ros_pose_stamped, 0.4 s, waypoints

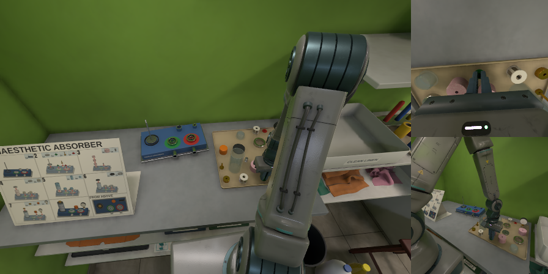R 380 -165 30, 1 0 -100, 4 100 0, 7. Base. Camera 3 138 723, 67 -10 -73, -15 -99 0
pose: {position: {x: 0.3799, y: -0.1650, z: 0.0300}, orientation: {x: 0.022, y: 1.000, z: 0.001, w: 0.003}}
gripper: {position: 0.0066}
base: {forward: 0.0000, left: 0.0000, turn_left: 0.000}

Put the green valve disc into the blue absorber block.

pose: {position: {x: 0.3773, y: -0.1140, z: 0.0900}, orientation: {x: 0.023, y: 1.000, z: 0.001, w: 0.005}}
gripper: {position: 0.0040}
base: {forward: -0.0001, left: 0.0000, turn_left: -0.001}
